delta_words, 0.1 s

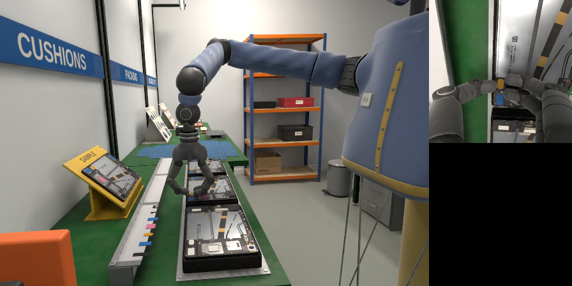R -85 325 843, -1 100 0, 100 1 8, 13, tips 0 -19 158, 15 17 159, -15 17 159. Base. Camera 1163, -1 18 98, 100 3 0

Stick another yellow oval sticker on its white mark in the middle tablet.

R up 3 open 3t500500500i500502501m500502501 B500500500
